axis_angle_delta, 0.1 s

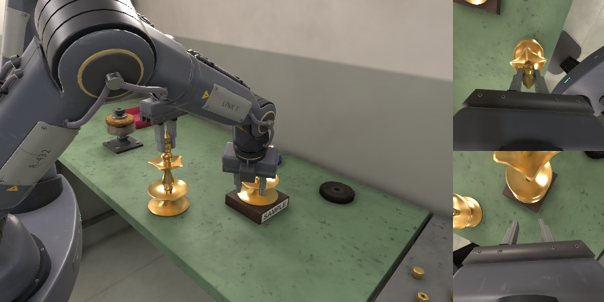R 556 -94 123, 21 31 -93, 84 -55 0, 41. L 398 70 179, 0 0 -100, -85 -52 0, 23. Base. Camera 272 -656 510, 33 84 -43, 94 -35 4

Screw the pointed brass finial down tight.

right position: 0.0 0.0 0.0
left position: 0.0 0.0 -0.5; rotation: 0.00 0.01 -1.00 4.0; gripper: 0.0
base: 0.0 0.0 0.0
